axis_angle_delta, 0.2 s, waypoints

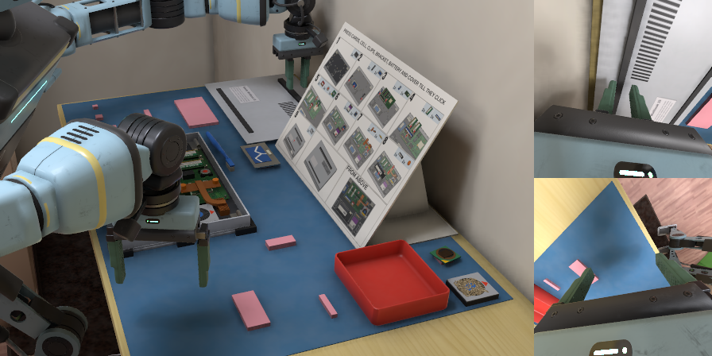R 441 -267 95, 0 0 -100, -100 -1 0, 108. L 605 553 55, 0 1 -100, -91 -41 0, 25. Base. Camera 645 -1086 734, -6 86 -50, 100 7 1

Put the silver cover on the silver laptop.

right position: 0.1 0.0 0.0; rotation: 0.41 0.84 0.35 0.7
left position: 0.5 0.0 -1.0; rotation: -0.08 0.04 -1.00 0.7
base: 0.0 0.0 0.0
